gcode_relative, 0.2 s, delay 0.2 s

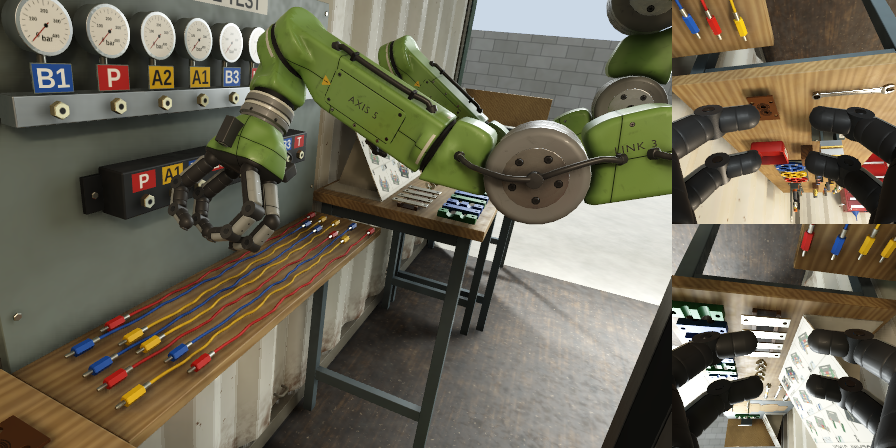R 492 -334 235, 9 -54 -84, 99 17 0, 32, tips 18 -24 130, 18 23 130, -18 23 130, -18 -23 130. L 493 337 236, 9 53 -84, -99 17 0, 32, tips 18 24 131, 18 -24 131, -18 -24 131, -18 24 131. Base. Camera 176 708 452, 37 -86 -36, -90 -43 10

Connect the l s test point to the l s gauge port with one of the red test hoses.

T1 G91 G1 X-0.7 Y0.6 Z-20.6 A0.0 B0.0 C0.0 S32.3
T2 G91 G1 X0.3 Y0.1 Z-20.7 A0.0 B0.0 C0.0 S31.9
